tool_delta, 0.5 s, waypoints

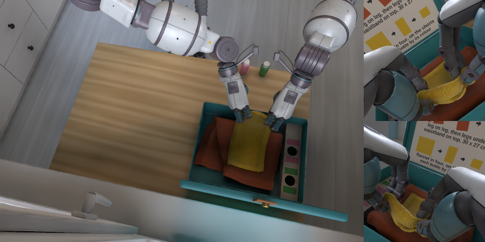R 193 960 417, 34 93 -14, -4 -14 -99, 1, tips 22 49 152, 31 69 154, 5 71 154. L 281 965 392, -11 99 -6, 37 9 92, 4, tips 25 -48 152, 29 -73 154, 6 -70 153. Camera 1873, -4 93 37, 100 4 0

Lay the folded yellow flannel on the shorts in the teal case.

R496484513501500498499t504527488i499483492m501489495 L501515513499500500497t499484494i500514495m500503498
